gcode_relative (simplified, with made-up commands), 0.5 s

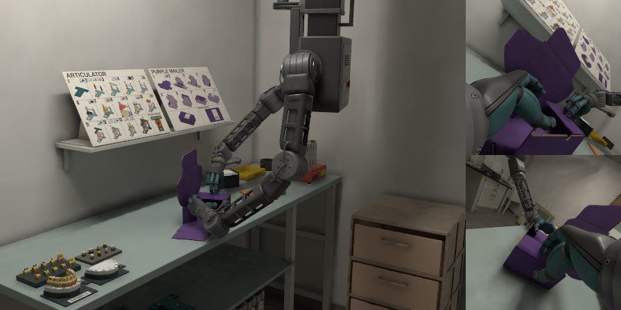R 440 -16 79, -4 38 -93, -8 92 38, 43, tips 15 17 124, 24 76 125, 6 75 124, -10 40 66. L 422 142 83, 11 -99 -11, -95 -7 -31, 57, tips 18 -11 125, 21 -83 125, 4 -84 125, -13 -85 122. Base. Camera -300 1972 671, 31 -93 -20, -95 -32 0

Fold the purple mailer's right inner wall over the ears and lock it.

T1 G91 G1 X-1.0 Y15.8 Z-5.0 A-3.2 B-0.2 C-0.2 S43.5
T1 M100 (middle) -1.0 1.6 1.5
T2 G91 G1 X0.3 Y0.1 Z2.3 A0.0 B0.0 C0.0 S58.9
T2 M100 (thumb) 9.4 -8.4 1.7
T2 M100 (index) 0.0 3.0 0.0
T2 M100 (middle) 0.0 2.2 0.0
T2 M100 (ring) 1.5 -1.0 0.7
